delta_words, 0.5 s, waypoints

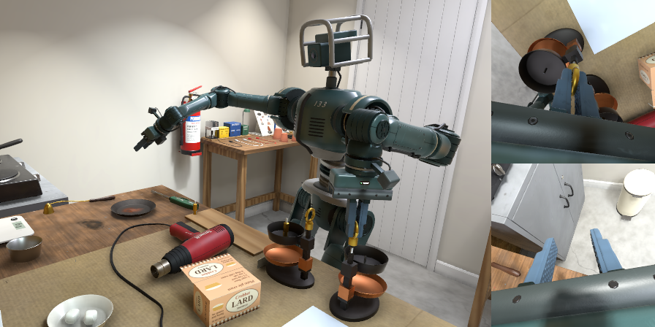R -411 324 1439, -70 67 27, 35 -1 94, 45. L 230 300 662, 0 100 0, -100 0 0, 7. Base. Camera 1394, 1 25 97, 100 -5 0

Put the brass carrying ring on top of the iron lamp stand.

R right 0 open 1 L left 1 down 14 tipaway 0 close 6 B500500500
